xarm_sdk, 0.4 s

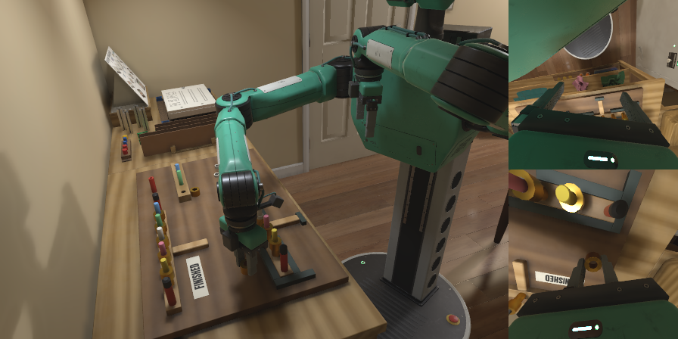R 683 -22 83, 1 0 -100, -5 100 0, 30. L 247 -36 294, -1 0 -100, 67 74 -1, 110. Base. Camera 1006 484 678, -51 -70 -50, -78 62 -8
right.set_servo_cartesian([682.9, -22.3, 83.2, 180.0, 0.8, -177.3])
right.set_gripper_position(235)
left.set_servo_cartesian([247.5, -35.9, 293.7, -179.4, -0.3, 138.1])
left.set_gripper_position(850)
base.move(0.0, 0.0, 0.0)

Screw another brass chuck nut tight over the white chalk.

right.set_servo_cartesian([601.6, -93.4, 149.0, 180.2, 0.4, -144.2])
right.set_gripper_position(157)
left.set_servo_cartesian([247.1, -37.0, 293.8, -179.5, -0.3, 138.1])
base.move(0.0, -0.1, 0.0)
